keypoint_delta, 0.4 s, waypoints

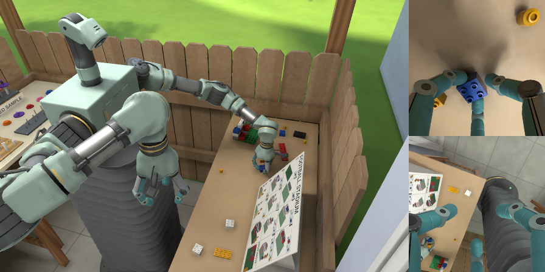R -122 533 434, 0 100 0, -88 -1 47, 60, tips 0 -38 146, 33 19 147, -33 19 146. L 236 994 941, 0 100 0, 10 0 -99, 31, tips 0 21 147, 22 -11 148, -22 -11 148. Base. Camera 1014, -3 64 77, 100 5 0

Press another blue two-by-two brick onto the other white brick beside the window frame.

R500500500504500498496500502t500501500i501499500m500500500 L500500500498500521502500479t500489493i480511488m520509488 B500500500
